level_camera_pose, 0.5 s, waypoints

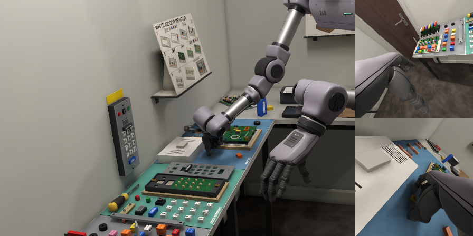R 62 705 1672, 0 100 0, 26 0 97, 14, tips 15 26 108, 23 67 109, 5 43 74, -11 40 66, -27 38 59. L 204 483 908, 0 100 0, 93 0 36, 96, tips 15 12 123, 26 -105 124, 5 -106 125, -16 -106 122, -40 -102 103. Base. Camera 706, -3 30 95, 99 11 0
R515676668500600500526500597014t500500500i500500500m500500500r500500500l500500500 L551621477500600500593500536096t500500500i500500500m500500500r500500500l500500500 B500500500

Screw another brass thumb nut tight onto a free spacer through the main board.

R515677668500600500526500596008t500505500i499495500m500500499
